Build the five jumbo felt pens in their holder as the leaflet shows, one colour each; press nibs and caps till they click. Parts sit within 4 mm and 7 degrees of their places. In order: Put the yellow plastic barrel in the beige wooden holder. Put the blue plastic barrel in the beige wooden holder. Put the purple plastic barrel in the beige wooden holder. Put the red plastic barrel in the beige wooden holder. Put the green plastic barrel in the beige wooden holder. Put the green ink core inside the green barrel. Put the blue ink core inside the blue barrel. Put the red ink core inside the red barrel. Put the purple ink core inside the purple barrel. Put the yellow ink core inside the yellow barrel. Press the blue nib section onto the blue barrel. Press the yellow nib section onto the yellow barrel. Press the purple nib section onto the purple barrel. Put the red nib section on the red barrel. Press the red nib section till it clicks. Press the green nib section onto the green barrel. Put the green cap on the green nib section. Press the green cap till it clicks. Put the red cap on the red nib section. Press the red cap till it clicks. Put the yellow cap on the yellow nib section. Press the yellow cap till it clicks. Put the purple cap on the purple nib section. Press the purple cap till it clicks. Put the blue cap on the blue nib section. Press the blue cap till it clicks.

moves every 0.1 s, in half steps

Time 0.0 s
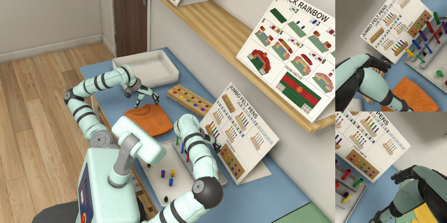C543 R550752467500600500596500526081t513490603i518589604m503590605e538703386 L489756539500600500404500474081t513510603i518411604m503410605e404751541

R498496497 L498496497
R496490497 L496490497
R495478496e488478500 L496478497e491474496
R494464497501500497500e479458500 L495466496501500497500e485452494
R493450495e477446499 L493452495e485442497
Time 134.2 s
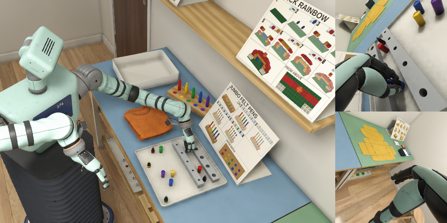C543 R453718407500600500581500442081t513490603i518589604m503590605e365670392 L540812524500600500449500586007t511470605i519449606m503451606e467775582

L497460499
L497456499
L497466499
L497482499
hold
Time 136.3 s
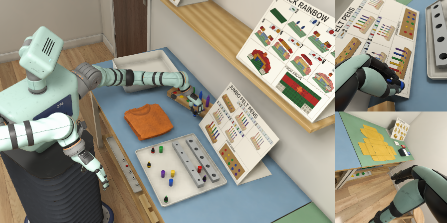C543 R453718407500600500581500442081t513490603i518589604m503590605e365670392 L550789568505600501407504537007t511470605i519449606m503451606e460763601

L514472575503466498500
L514474575501468497500
L516474574501468497500
L516474574503466496500e506490503
L515472572503466496500
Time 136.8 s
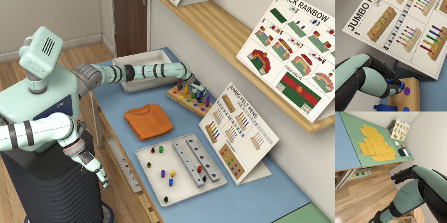C543 R453718407500600500581500442081t513490603i518589604m503590605e365670392 L555782589506600504400506506007t511470605i519449606m503451606e460758604

L513474568501468497500
L509480554501468497500
L508484539503468496500
L508486539503476498500
L507490542502484499500
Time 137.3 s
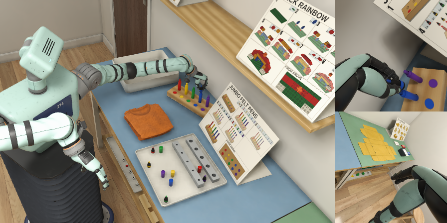C543 R453718407500600500581500442081t513490603i518589604m503590605e365670392 L559778604506600506403508477007t511470605i519449606m504452606e462755604

L506500536
L504508528
L501506513502498499500
hold
L497496499
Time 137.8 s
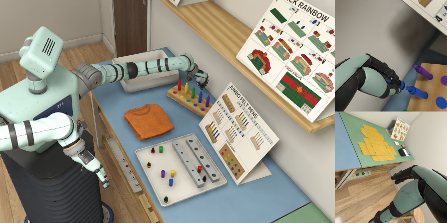C543 R453718407500600500581500442081t513490603i518589604m503590605e365670392 L561780610507600507404508473007t511470605i519449606m504452606e463754604

hold
L497498499
L496508497503500501500
L495518496506500499500
L495524496507500501500
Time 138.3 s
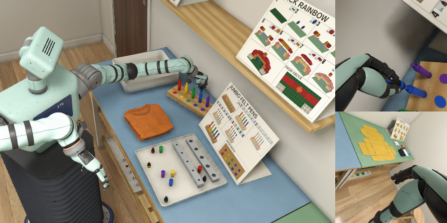C543 R453718407500600500581500442081t513490603i518589604m503590605e365670392 L560783610507599510404509473007t511470605i519449606m504452606e463756604

L495524496507500501500
L499514498
L499506503500502500500
L500502504494502506500
L501498506488500511500
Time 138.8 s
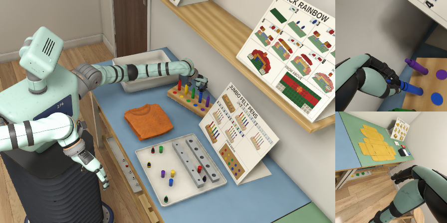C543 R453718407500600500581500442081t513490603i518589604m503590605e365670392 L561787610504599510404507474007t511469605i519449606m504452606e463757603

L504498507480500518500
L504498507478500519500
L500496500492500507500
L494500494509500491500
L490502494520498482500
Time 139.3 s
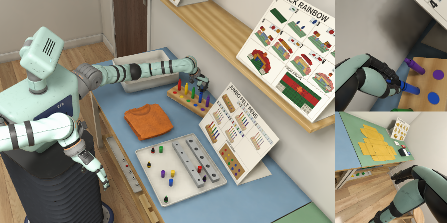C543 R453718407500600500581500442081t513490603i518589604m503590605e364670392 L561788611499600504404500474006t511469605i519449606m504452606e467754601

L487502493522498481500
L492500493514500488500
hold
hold
hold
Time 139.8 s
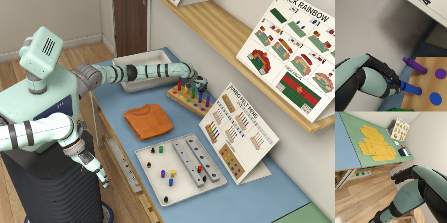C543 R453718407500600500581500442081t513490603i518589604m503590605e365670392 L561789610506599512404509474006t511469605i519449606m504452606e462758603

L496502500
L496506500
L496508500
L497514499
L498516501500500500500t500495499
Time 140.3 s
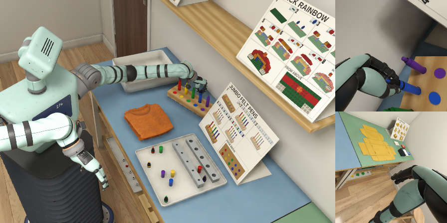C543 R453718407500600500581500442081t513490603i518589604m503590605e365670392 L560790610506599512404510474006t511469605i519449606m503452605e462758603

L498518501t501493498i499504499
L498518501t502491498
L499516503t503488497m500504498
L499508503t503487496
L499498503t504487497
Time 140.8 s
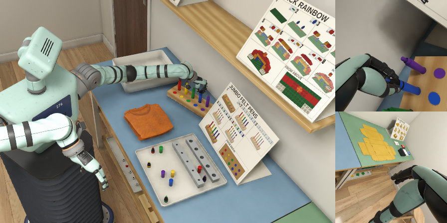C543 R453718407500600500581500442081t513490603i518589604m503590605e365670392 L560790610507599513404510474006t511468605i519448606m503451606e462758603

L499490503
L497484502
Lt501499499
L495490498t499504499i499507498
Lm500504498
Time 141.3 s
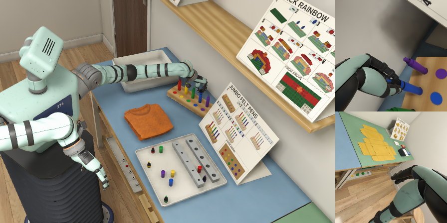C543 R453718407500600500581500442081t513490603i518589604m503590605e364670392 L560788610506599512404509474007t512470605i519448606m503453605e462757603

Lt498501499m500502499
Lt499494498i500503499
Lt501489498
hold
hold
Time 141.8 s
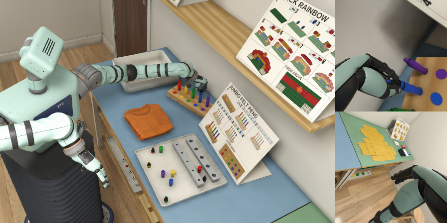C543 R453718407500600500581500442081t513490603i518589604m503590605e365670392 L560788610506599512404509474006t511470605i519449606m503453605e462757603

Lt501494499m500503499
Lt501493499
L497500499t500497500i500502500m500501500
L497504499t500500499i500499500m500499500
L498504501t500501500m500498500
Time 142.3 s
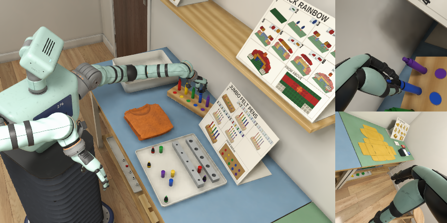C543 R453718407500600500581500442081t513490603i518589604m503590605e365670392 L560789610506599512404509474007t511470606i519448606m502452605e462758603

Lt500502499i500498499m500498499
Lt500503500i500498500m500497500
L496494497t500506500i500495500m500495500
L497482499t501510500i499492500m500490501
L497466499t501509499m501491500
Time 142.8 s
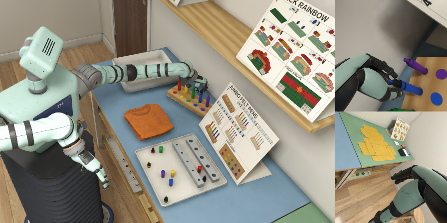C543 R453718407500600500581500442081t513490603i518589604m503590605e365670392 L560788610506599512404509474019t511476605i519443606m502446605e462757603

L493444495i499496499m501493500
L488426486t501503500
L474436462498510501500t501501500
L460458435499520503500
L452474421497524504500
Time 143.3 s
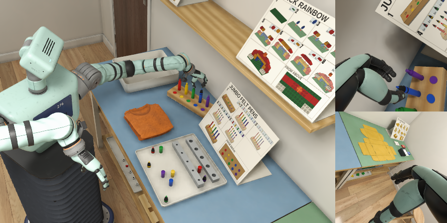C543 R453718407500600500581500442081t513490603i518589604m503590605e364670392 L554773600507599512402509483030t513482604i518439605m503439605e460754607

L446482415497524504500
L445486414497522504500i500501500
L444490412496524505500
L444494412496524505500e489508501
L446498411497524504500
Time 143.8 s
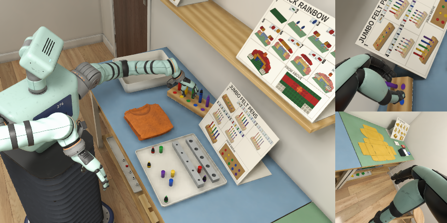C543 R453718407500600500581500442081t513490603i518589604m503590605e365670392 L539771575506599509400506505030t513482604i518440605m503439605e455755609

L446500411497526504500
L444506412496526505500
L444510412496524505500
L446512411496524505500e509508491
L447516413497524504500e511514487
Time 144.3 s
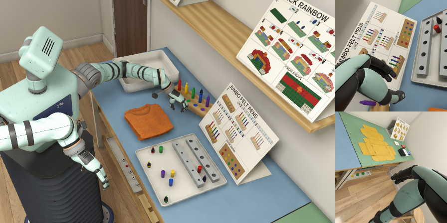C543 R453718407500600500581500442081t513490603i518589604m503590605e365670392 L525774551505600506404503528030t513482604i518440605m503439605e455756609

L447522413497524504500e515514485
L445526414496524505500e515516482
L446528415496522505500e518520479
L448532414497522504500e521524472
L449534416497524502500e520530466
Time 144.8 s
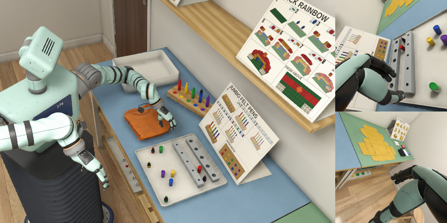C543 R453718407500600500581500442081t513490603i518589604m503590605e365670392 L511783528503600504412501548030t513482604i518440605m503439605e459761603

L450536418495524503500e515538462
L450542418496522505500e514544456
L451542420497522504500e511544450
L450544422497522504500e504546450
L457542435497520502500
